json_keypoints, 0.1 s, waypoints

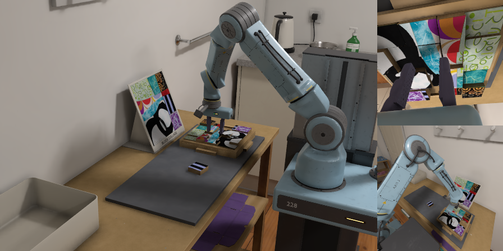R -114 -437 85, 0 0 -100, 8 -100 0, 38. Camera 1424 166 757, -85 -38 -37, -42 91 3
{"arm": {"points": [-113.9, -436.9, 204.9, -116.1, -408.1, 84.8, -111.7, -466.3, 85.0]}}

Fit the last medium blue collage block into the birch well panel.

{"arm": {"points": [-40.6, -424.9, 211.5, -59.1, -391.4, 91.4, -21.7, -459.1, 91.6]}}
